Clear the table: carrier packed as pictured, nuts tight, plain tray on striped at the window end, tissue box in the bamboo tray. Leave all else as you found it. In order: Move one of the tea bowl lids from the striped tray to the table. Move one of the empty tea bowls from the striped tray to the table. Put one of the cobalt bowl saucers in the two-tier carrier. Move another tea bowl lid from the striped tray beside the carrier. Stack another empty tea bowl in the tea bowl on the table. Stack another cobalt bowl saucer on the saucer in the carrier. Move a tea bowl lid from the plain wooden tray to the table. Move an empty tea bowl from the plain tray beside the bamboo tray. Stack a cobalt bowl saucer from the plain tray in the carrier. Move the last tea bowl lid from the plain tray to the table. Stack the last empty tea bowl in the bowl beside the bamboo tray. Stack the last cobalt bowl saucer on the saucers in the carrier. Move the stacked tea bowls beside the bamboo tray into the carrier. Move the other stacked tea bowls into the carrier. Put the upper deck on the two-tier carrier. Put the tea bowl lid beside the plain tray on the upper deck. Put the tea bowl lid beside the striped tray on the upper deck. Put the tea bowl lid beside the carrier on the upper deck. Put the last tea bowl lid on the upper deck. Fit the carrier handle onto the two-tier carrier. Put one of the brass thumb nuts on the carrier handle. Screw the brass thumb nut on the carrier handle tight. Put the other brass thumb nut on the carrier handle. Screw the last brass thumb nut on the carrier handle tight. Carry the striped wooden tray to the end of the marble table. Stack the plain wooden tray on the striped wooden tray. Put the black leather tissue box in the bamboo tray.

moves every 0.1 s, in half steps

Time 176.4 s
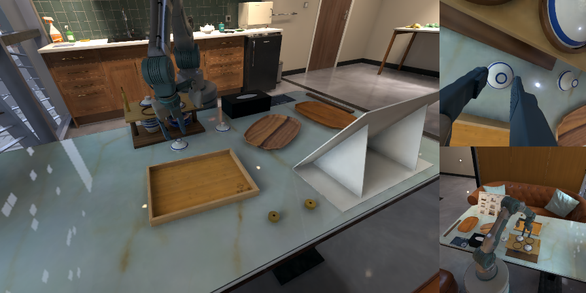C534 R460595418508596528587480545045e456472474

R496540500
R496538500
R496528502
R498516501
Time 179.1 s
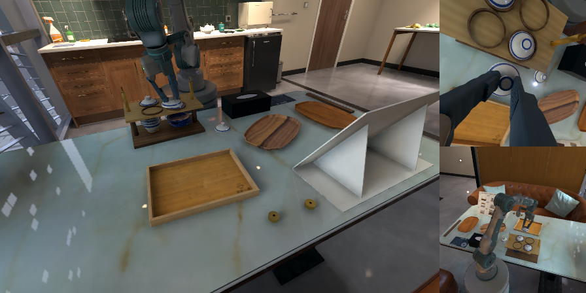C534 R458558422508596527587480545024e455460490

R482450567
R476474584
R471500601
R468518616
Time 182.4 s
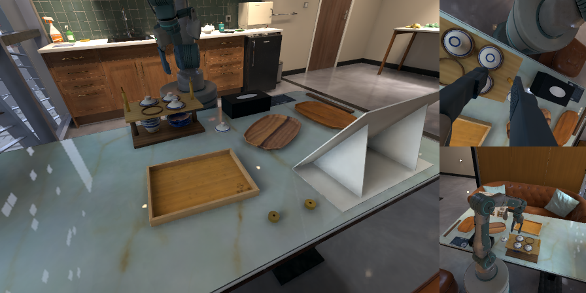C534 R462544461505596528583480552045e456446530

R614492478501488497500
R611508477501488497500
R600520479499490498500
R589536483499490498500
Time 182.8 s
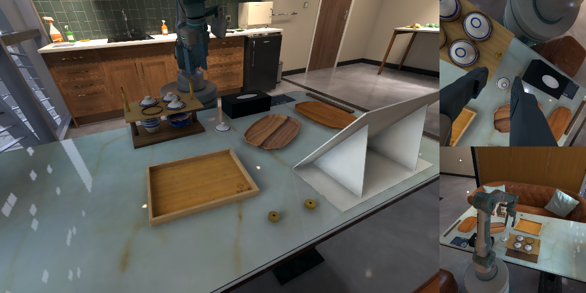C534 R485545456502596529578480559045e462448522

R575554486499492498500
R558574489501494497500
R544590492501494497500
R529604495499496498500
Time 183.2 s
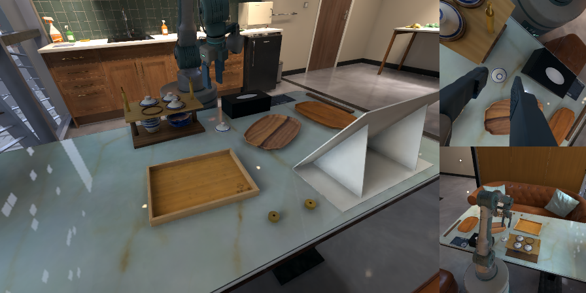C534 R498560452501595530575480564045e468451511

R521614497499496498500
R516618500
R516612500497498499500
R512584500497498499500
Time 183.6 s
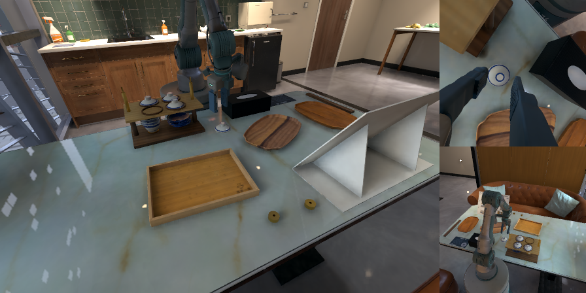C534 R502585452500595530573480565045e475458497

R507554501
R501524502
hold
R499498503
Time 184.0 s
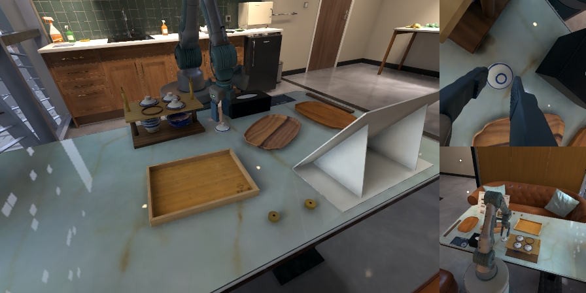C534 R503592451500596529572480566045e477461493

hold
R501502502
R503516501
R503530501499500498500
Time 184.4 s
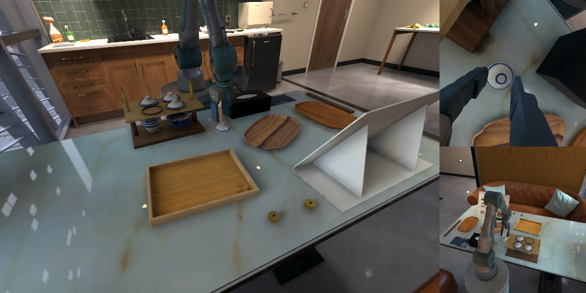C534 R503594451500596529572480566045e478462492

R500540500
R497538499
R497528499
R499516498
